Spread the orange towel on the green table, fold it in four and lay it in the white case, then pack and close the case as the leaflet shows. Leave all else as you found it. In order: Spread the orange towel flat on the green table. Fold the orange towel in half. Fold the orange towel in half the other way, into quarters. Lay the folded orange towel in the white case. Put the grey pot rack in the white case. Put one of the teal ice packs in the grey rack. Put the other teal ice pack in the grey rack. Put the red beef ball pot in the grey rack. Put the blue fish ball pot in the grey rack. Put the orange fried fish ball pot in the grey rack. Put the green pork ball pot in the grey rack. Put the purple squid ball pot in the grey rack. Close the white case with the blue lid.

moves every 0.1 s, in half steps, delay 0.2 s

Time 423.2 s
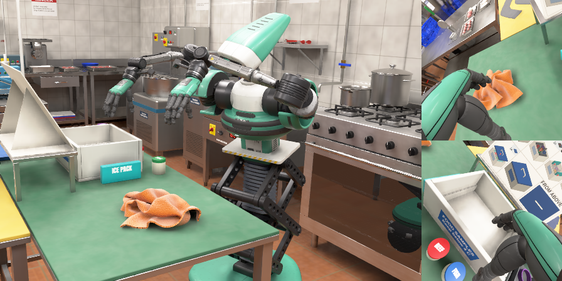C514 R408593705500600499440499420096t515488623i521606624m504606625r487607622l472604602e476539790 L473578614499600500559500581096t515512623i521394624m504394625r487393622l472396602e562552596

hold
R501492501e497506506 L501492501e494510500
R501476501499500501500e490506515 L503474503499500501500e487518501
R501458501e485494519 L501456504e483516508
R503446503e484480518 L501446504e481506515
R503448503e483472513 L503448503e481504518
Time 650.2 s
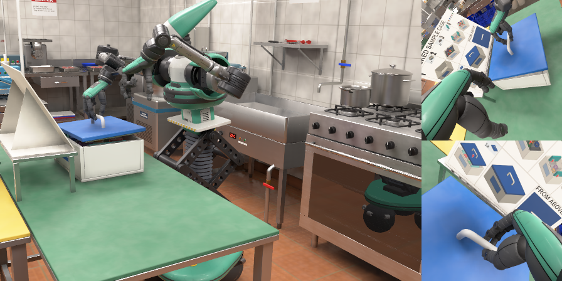C514 R389592673506600501419506441008t515531624i524554626m507554626r490543556l478542551e379541770 L439561618500600500589500455071t515496625i523410626m506411626r490460566l479461559e520552644

R489502502
R489498502
R491498503500500503500
R499498501501500507500
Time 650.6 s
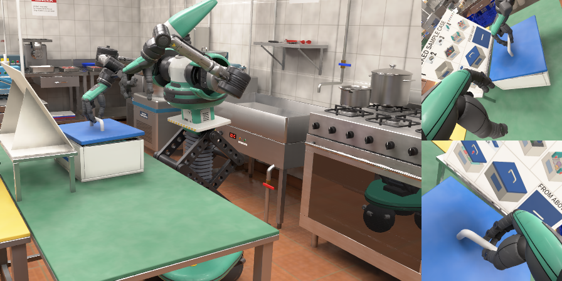C514 R388594674506600501419506441008t516531624i524554626m507554626r490543556l478542551e379543770 L439560618500600500589500455071t515496625i523410626m506411626r490460566l479461559e520552644

R506500500501500510500
R506500500501500507500
hold
hold
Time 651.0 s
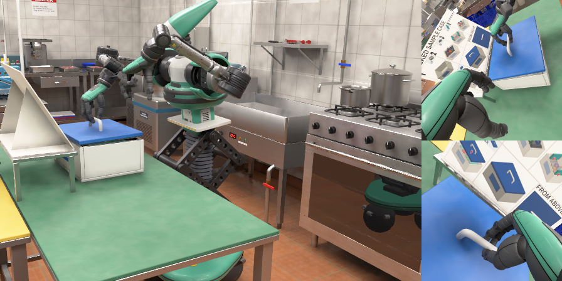C514 R387594674502600502419502441008t516531625i524554626m507554626r490543556l478542551e379542770 L439560618500600500589500455071t515496625i523410626m506411626r490460566l479461559e520552644

R501498501t501511497i499495498m499495498
Rt501500500i500499500m500499500
Rt500499500i500501500m500501500
Rt500499500i500502500m500502500
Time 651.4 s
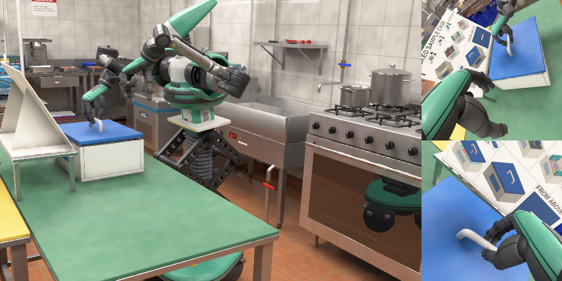C514 R387594674501600502419502441008t516531625i525554626m507554626r490543556l478542551e379542770 L439560618500600500589500455071t515496625i523410626m506411626r490460566l479461559e520552644

Rt500499499i500502499m500502499
Rt500498500i500503500m500503500
Rt499493499i499511499m500511499r500498504l500499503
Rt499489500i499515500m500515500r500499504
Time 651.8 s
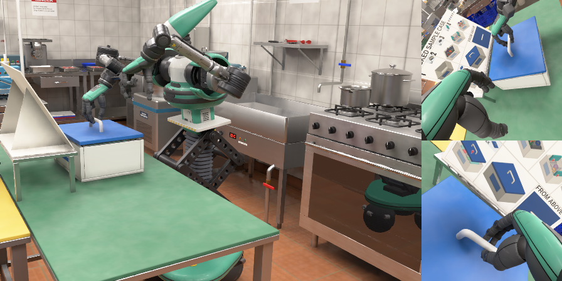C514 R387594674501600502419502441013t516529625i525557626m507557626r490543556l478542551e379542770 L439560618500600500589500455071t515496625i523410626m506411626r490460566l479461559e520552644

Rt499486500i499517500m499518500r500498507l501498506
Rt500491500m499512500r500500504
Rt500497500i500506500r500500504l500500503
Rt500501500r500500502l500500502
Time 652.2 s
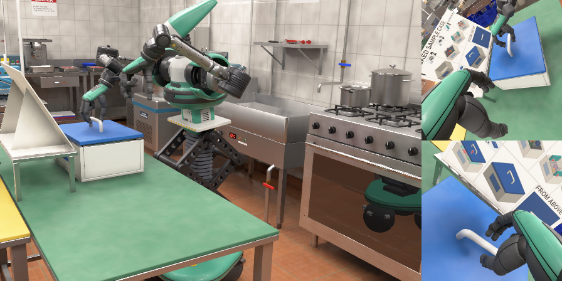C514 R387594674501600502419502441038t515518624i524571626m507572626r490542560l478540554e379542770 L439560618500600500589500455071t515496625i523410626m506411626r490460566l479461559e520552644

Rt500502500r500500502
hold
R501504501499500501500r500499501l501500501
R504512502496500501500r500499501
R504524502
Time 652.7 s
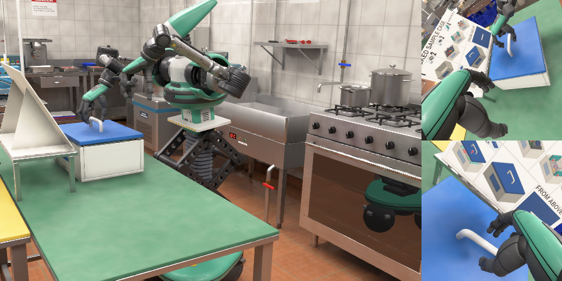C514 R387594674501600502419502441046t515516624i524577626m506578626r490541564l478539558e379542770 L439560618500600500589500455071t515496625i523410626m506411626r490460566l479461559e520552644

R503534500r500500501e500508497
R501534499
R500526500
R501520501
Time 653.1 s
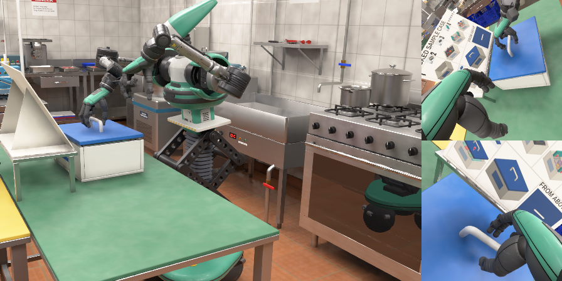C514 R388599674500600500419500441046t515516624i524577626m506578626r490540566l479539559e379544770 L439560618500600500589500455071t515496625i523410626m506411626r490460566l479461559e520552644

R501520501
R501520501
R501522501
R501524501
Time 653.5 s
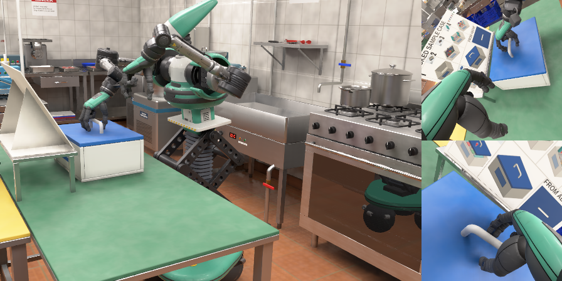C514 R388602674499600499419499441046t515516624i524577625m506577625r490541566l479539559e379545770 L439560618499600500589500455071t515496625i523410626m506411626r490460566l479461559e520552644

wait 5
Rm501500501
hold
R500522503t500502500i500498500m500498500
R501508501t500504500i500495500m500495500
R500492500
R501474499t500504500m500495500
R500460500t500504500i500495500m500495500
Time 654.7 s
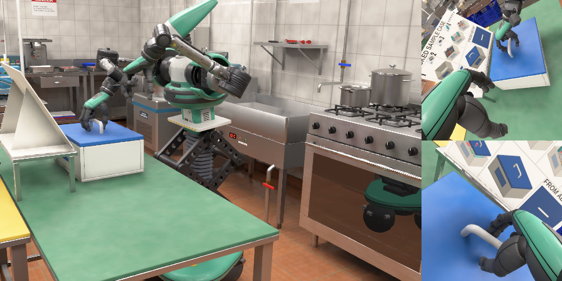C514 R388602674500600499419499441044t515517624i524577625m506576625r490541566l479539559e379545770 L439560618500600500589500455071t515496625i523410626m506411626r490460566l479461559e520552644

R501466501i500495500
R501480501t500503500i500495500m500495500
Rt500504500i500495500m500495500
Ri500495500m500495500
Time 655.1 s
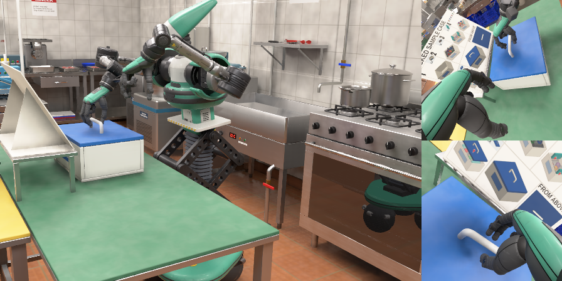C514 R388596674500600500419500441032t515522624i524570625m506569625r490541566l479539559e379543770 L439560618500600500589500455071t515496625i523410626m506411626r490460566l479461559e520552644

Rt500504500i500495500m500495500
Rt500504500i500495500m500495500
Rt500504500i500495500m500495500
Rt500504500i500495500m500495500
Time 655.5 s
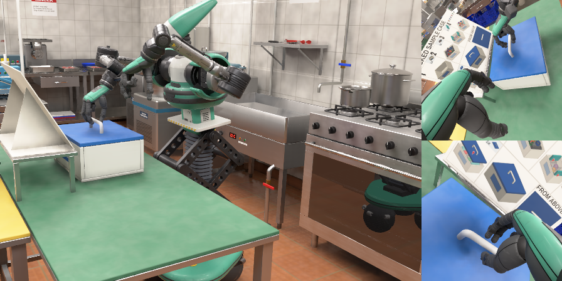C514 R388595674500600500419500441023t515526624i524564625m506563625r490541566l479539559e379542770 L439560618500600500589500455071t515496625i523410626m506411626r490460566l479461559e520552644

Rt500504500i500494500m500495500
Rt500504500i500494500m500495500
Rt499500500i500499500m500499500
Rt500507498i499497498m500497498r500500499
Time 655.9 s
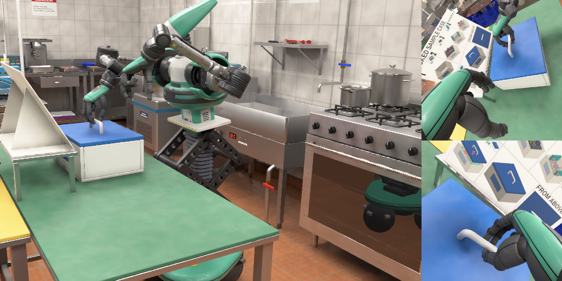C514 R388595674500600500419500441012t515530624i524558626m506558625r490541566l479539559e379542770 L439560618500600500589500455071t515496625i523410626m506411626r490460566l479461559e520552644

Rt501515496i498493497m499494497r500500497l500500497
R501498501t502520493i498490496m499491495
R500496500r500500497l501500497
R500494500i498489496m500490495r500500497l501501498
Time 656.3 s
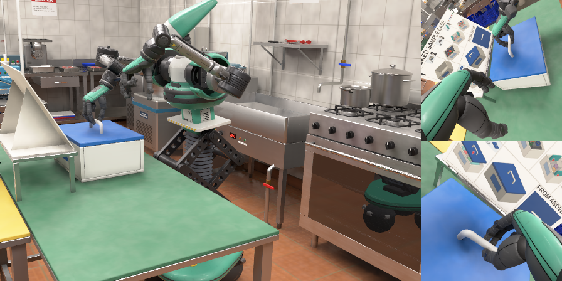C514 R388595674500600500419500441010t515532624i524557625m506556625r490541565l479539559e379542770 L439560618500600500589500455071t515496625i523410626m506411626r490460566l479461559e520552644

R500492500t502519494l501501498
Rr500500497l500500498
Rl500500498
Rm498491496r500501497l500500498
